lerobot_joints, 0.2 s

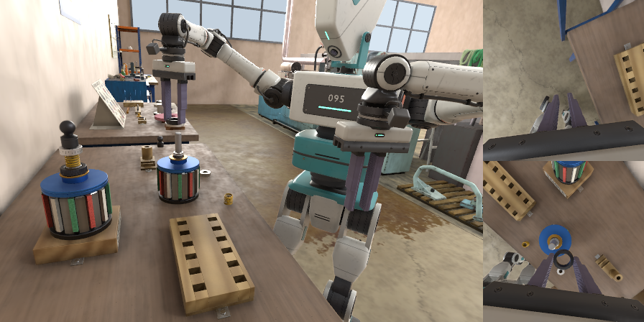R joints -24 125 32 92 -59 93 -159, 427 -408 244, -1 -1 -100, -2 -100 1, 49. L joints 108 34 -96 94 -75 93 -85, 476 154 157, 0 0 -100, 59 -80 0, 22. Torso joints 341. Base. Camera 1049 208 419, -81 -48 -33, -53 85 6
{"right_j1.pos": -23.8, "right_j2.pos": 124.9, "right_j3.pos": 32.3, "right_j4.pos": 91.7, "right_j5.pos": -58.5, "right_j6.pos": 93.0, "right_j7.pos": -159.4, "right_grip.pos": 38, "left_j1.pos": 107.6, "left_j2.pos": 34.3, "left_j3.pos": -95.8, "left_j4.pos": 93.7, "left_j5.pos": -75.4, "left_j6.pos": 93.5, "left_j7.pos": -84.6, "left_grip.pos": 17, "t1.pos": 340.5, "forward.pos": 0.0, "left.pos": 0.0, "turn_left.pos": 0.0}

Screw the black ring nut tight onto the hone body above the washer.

{"right_j1.pos": -27.4, "right_j2.pos": 127.5, "right_j3.pos": 35.6, "right_j4.pos": 90.9, "right_j5.pos": -57.4, "right_j6.pos": 91.5, "right_j7.pos": -168.2, "right_grip.pos": 34, "left_j1.pos": 107.6, "left_j2.pos": 34.3, "left_j3.pos": -95.8, "left_j4.pos": 93.7, "left_j5.pos": -75.4, "left_j6.pos": 93.4, "left_j7.pos": -84.6, "left_grip.pos": 17, "t1.pos": 340.5, "forward.pos": 0.0, "left.pos": 0.0, "turn_left.pos": 0.0}
